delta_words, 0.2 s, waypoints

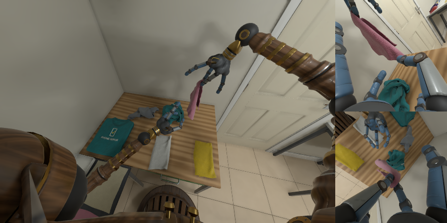R 217 403 580, -41 91 9, 23 0 97, 0, tips 0 -4 181, 115 0 177, -2 13 182, -116 0 177. L 81 632 495, 80 0 60, 60 0 -80, 50, tips 0 35 179, 146 0 157, 0 -35 179, -146 0 157. Base. Head 11 49. Camera 1673, 0 76 65, 100 0 0

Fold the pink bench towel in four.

R right 0 open 1t500526483i501500500m502460471 L close 1t500500500i500500501m500499499r500500500 B500500500
